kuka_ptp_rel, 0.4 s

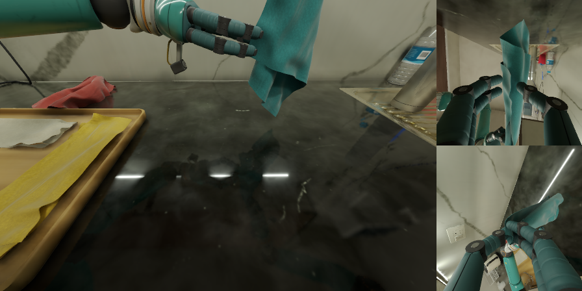R joints 99 77 -57 119 88 -69 -138, 482 -133 1221, 62 35 -71, -61 -36 -71, 0, tips 0 -4 146, 12 3 146, -12 6 148. L joints 63 39 -52 78 -40 56 11, 483 -51 1021, -16 -96 -21, 99 -17 0, 23, tips 0 21 145, 12 -19 146, -12 -19 146. Torso joints 488. Base. Head 0 42. Camera 192 0 1052, 74 0 -67, 0 -100 0

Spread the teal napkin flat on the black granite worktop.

R: GRIP(0.2)
L: PTP_REL {A1 0.30, A2 -0.54, A3 -0.73, A4 0.39, A5 -0.78, A6 -1.47, A7 0.75}
L: GRIP(24.1)
